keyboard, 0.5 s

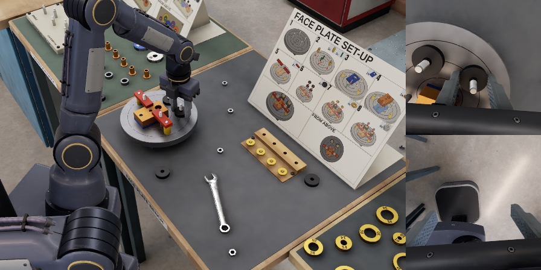R -142 736 331, 0 100 0, -36 0 -93, 110. L -76 977 1089, 0 100 0, 82 0 -57, 39. Base. Camera 1046, -1 70 71, 100 1 0

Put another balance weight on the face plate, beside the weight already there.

L> f1 z15
